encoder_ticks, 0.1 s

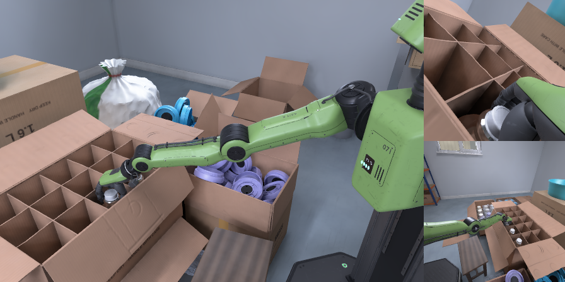R joints 60 18 21 -38 12, 755 -402 591, 13 -6 -99, 90 -41 14, 47, tips 16 11 125, 24 74 126, 6 73 125, -10 43 55. Torso joints 425. Camera 633 483 1339, -21 -82 -53, -97 25 0
2736,2254,2286,1614,2188,47,16,11,125,24,74,126,6,73,125,-10,43,55,425

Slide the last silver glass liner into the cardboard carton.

2737,2253,2281,1619,2188,36,16,14,124,23,73,125,6,72,125,-10,43,55,425
